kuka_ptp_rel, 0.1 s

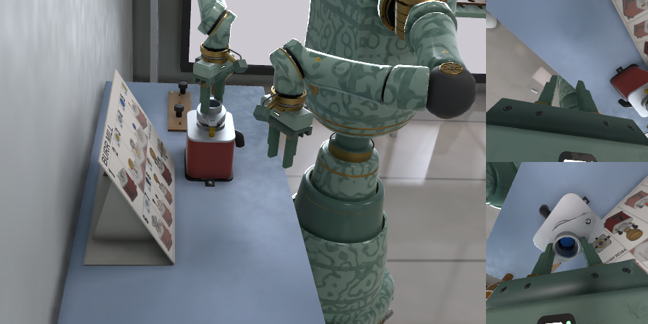R joints 96 8 -106 91 -116 88 -72, 429 17 954, 0 0 -100, 77 63 0, 49. L joints 83 72 -86 124 114 -103 -77, 376 318 984, 0 0 -100, 31 -95 0, 37. Torso joints 368. Base. Camera 878 1327 1677, -32 -78 -54, -94 33 8

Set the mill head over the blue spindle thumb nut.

R: PTP_REL {A1 -0.10, A2 -0.24, A3 -0.01, A4 -0.15, A5 -0.05, A6 -0.03, A7 0.13}
R: GRIP(38.8)
